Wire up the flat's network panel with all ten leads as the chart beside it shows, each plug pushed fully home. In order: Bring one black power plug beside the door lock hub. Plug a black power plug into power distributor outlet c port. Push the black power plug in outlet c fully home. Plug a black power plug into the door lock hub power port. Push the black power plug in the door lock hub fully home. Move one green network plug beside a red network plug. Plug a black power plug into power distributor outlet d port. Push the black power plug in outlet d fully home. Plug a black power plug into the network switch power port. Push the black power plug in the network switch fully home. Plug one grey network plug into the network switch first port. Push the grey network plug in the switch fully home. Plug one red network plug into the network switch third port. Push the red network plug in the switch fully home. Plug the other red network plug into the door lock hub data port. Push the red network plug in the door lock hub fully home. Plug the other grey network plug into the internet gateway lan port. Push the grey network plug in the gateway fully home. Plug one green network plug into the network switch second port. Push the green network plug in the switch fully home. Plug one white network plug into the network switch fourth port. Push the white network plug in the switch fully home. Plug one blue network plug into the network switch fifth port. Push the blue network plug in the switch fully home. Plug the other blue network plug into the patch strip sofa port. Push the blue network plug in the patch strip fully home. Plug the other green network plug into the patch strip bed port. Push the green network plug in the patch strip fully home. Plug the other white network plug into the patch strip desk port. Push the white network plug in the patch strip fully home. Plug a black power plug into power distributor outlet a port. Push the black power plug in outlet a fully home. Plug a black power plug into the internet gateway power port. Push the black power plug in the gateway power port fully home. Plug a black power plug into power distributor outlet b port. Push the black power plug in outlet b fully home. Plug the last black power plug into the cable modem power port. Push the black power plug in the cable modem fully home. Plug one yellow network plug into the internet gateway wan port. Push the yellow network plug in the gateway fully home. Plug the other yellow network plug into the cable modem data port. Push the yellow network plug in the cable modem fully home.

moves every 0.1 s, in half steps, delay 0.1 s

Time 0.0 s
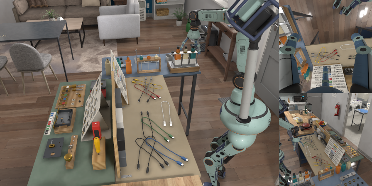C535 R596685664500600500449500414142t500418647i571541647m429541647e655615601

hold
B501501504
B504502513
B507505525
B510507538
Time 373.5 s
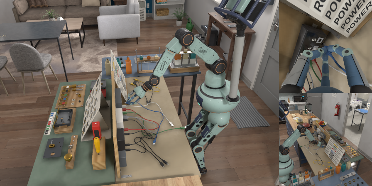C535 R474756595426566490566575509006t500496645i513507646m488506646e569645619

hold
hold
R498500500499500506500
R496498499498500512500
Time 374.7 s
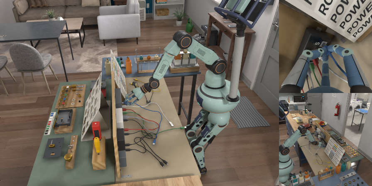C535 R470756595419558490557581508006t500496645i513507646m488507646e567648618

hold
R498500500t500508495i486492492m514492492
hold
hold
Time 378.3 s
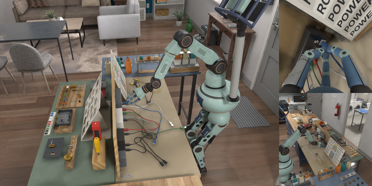C535 R473756595419558490557582508002t500495647i509507648m492507648e568647618

R480496501t500504498i493494497m508493496
R478496498
R482498499
R482498499
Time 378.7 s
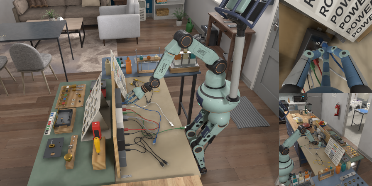C535 R471755596419558490558581509002t500497646i508508648m492508649e568647618

Ri494493496m508492495
hold
hold
R494500501500500502500
R502502502t500502499
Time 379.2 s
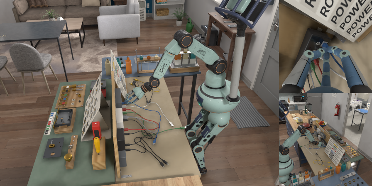C535 R471755595419558490558581508002t500497646i508508648m492508649e568647618

R508502501t500498499i497495497m504494496
R510500502t500491500i503500499m498500498
R510496502t500487500i508503500m492503499
R510494502t500488501i508504500m492504500
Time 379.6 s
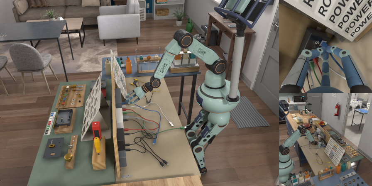C535 R473755596419558490557582508007t500489646i510506646m490506646e569646618

R512490500
R516488499500500498500m497502500
R523484498502498498500
R531478495505498497500t500497500i503502500m497502500
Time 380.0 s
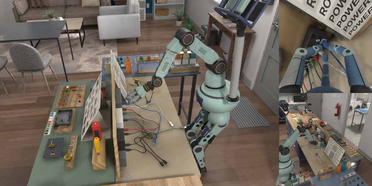C535 R476753596419558490558581509020t500481647i516509647m485509647e570644619

R545472487509496493500
R559464478516492491500
R571464465519488485500
R579468453519482481500
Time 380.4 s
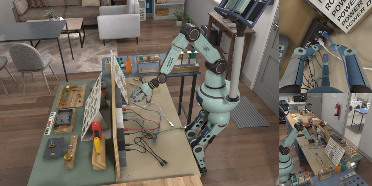C535 R489745591424565491562575521027t500479647i518511647m482511647e582633618

R581472441516476478500
R581478433512470478500
R582484423506464479500
R579488418499460480500
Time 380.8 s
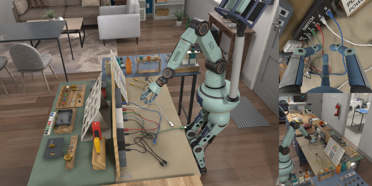C535 R505741579436575485566564539027t500479647i518511647m482511647e591627618

R560492433496466485500
R539496452495474491500
R531498459495478493500
R531500459495480493500
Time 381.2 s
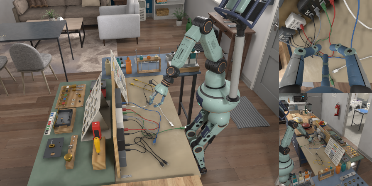C535 R518739565448580470561559553027t500479647i519511647m482511647e597624618

R529500460495480493500
R523500463495482495500
R518500467497486495500
R516502466496486497500
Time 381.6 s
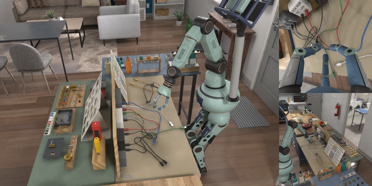C535 R524739556456581461556558559027t500479647i519511647m482511647e598624617

R516502466494484497500
R516500466494486497500
R517502462494484497500
R518514440490478498500
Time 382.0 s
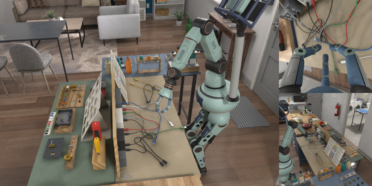C535 R528740547464581453550559563027t500479647i519511647m482511647e596625615

R516524418484472501500
R505532414483474505500
R493540422485480507500
R485550433486486512500
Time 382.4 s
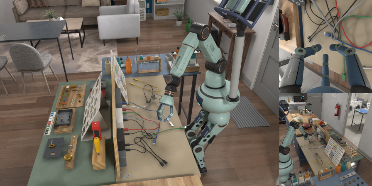C535 R530746531471575440538566565027t500479647i519511647m482511647e591631608

R477554445487492514500
R474552465492496511500
R475546479
R479536490500502502500
